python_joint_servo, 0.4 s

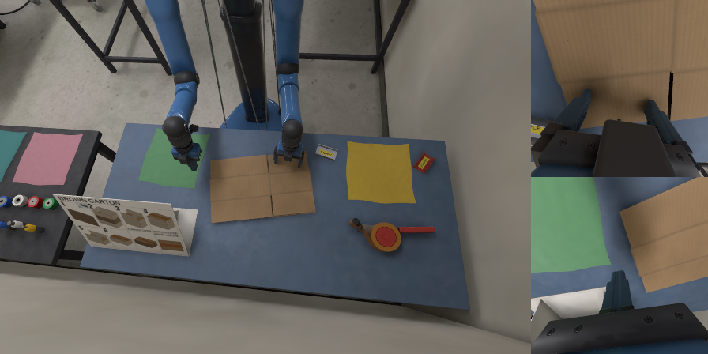R joints -13 19 100 -3 -107 11, 565 -119 136, 21 0 -98, -1 100 0, 0. L joints 7 1 103 4 -97 -12, 468 249 24, 13 -5 -99, -10 -99 4, 93. Torso joints 702. Base. Camera 920 260 1067, -34 -9 -94, -10 99 -6
right.servo_j([-0.220, 0.330, 1.741, -0.049, -1.861, 0.195])
right.gripper.move(0.000)
left.servo_j([0.125, 0.022, 1.792, 0.067, -1.689, -0.215])
left.gripper.move(0.093)
torso.move(0.702)
base.move(0.000, 0.000, 0.000)

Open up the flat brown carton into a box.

right.servo_j([-0.221, 0.334, 1.734, -0.050, -1.860, 0.196])
left.servo_j([0.146, 0.030, 1.770, 0.092, -1.687, -0.293])
left.gripper.move(0.094)
